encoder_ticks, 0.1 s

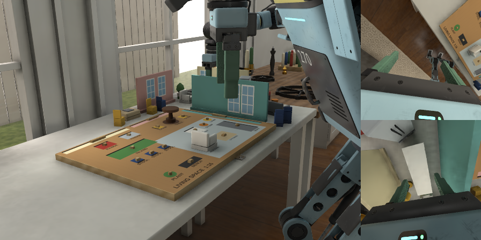R joints 129 97 -113 126 -97 83 -114, 332 -461 98, 0 0 -100, 60 80 0, 66. L joints 8 113 29 122 113 -86 40, 385 376 269, 0 1 -100, 0 -100 -1, 110. Torso joints 409. Base. Camera 458 977 393, 1 -95 -30, -100 0 -3
3521,3155,767,3483,944,2991,756,66,2141,3333,2374,3435,3331,1069,2507,110,409,0,0,2048

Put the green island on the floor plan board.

3500,3152,754,3474,926,2960,752,66,2141,3333,2374,3435,3331,1069,2507,110,409,0,0,2048
